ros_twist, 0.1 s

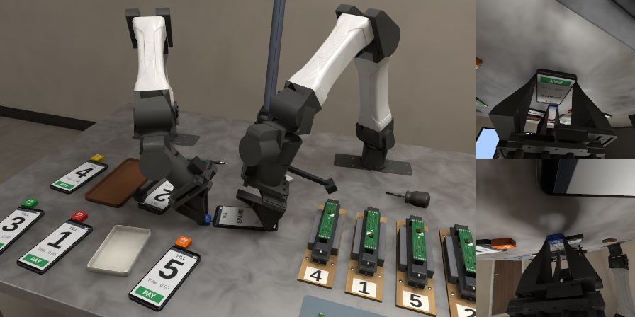R 405 -63 14, -9 65 -75, -99 -12 1, 25. L 364 80 13, 5 -35 -94, 99 15 0, 68. Camera 1019 185 549, -83 -22 -51, -26 97 0

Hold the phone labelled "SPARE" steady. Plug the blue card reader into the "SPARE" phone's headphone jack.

right_twist: {linear: {x: 0.000, y: 0.000, z: 0.000}, angular: {x: 0.00, y: 0.00, z: 0.00}}
right_gripper: {position: 0.021}
left_twist: {linear: {x: 0.000, y: 0.000, z: 0.000}, angular: {x: 0.00, y: 0.00, z: 0.00}}
left_gripper: {position: 0.065}
